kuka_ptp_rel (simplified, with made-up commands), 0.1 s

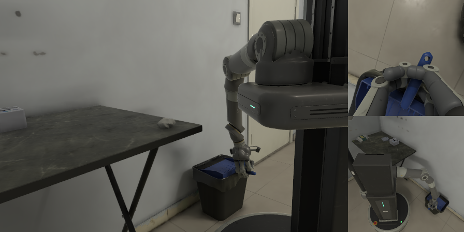R joints 85 94 -11 60 -20 28 -138, -32 -610 297, -27 -6 -96, 50 84 -19, 0, tips 0 7 167, 30 -25 119, 0 24 173, -30 14 179. Torso joints 575. Camera 354 683 938, 1 -98 -22, -100 1 -6

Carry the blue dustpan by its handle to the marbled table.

PTP_REL {A1 -0.10, A2 -1.20, A3 0.02, A4 1.38, A5 -0.05, A6 -0.21, A7 0.04}
GRIP(0.2)
SET_index({index_x 0.0, index_y -0.5, index_z -1.3})
